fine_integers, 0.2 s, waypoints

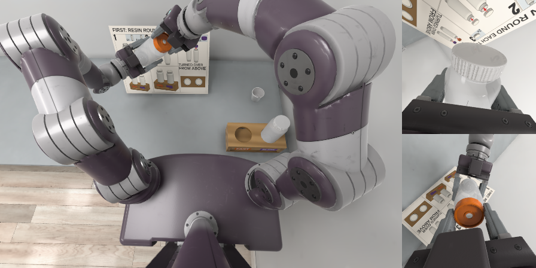R 462 132 377, 33 65 -68, 17 67 72, 55. L 522 199 285, 71 -70 -8, 54 47 70, 70. Base. Head 2 68. Camera -1 3 776, 37 1 -93, 3 -100 0
46167,13238,37732,4179,26429,11026,5516,52195,19861,28464,11584,11786,-57,7027,0,0,0,347,11854

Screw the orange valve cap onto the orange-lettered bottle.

45974,13031,37932,4215,26400,10997,4525,52168,19717,28660,11623,11731,-44,6117,8,-37,-2,394,11858
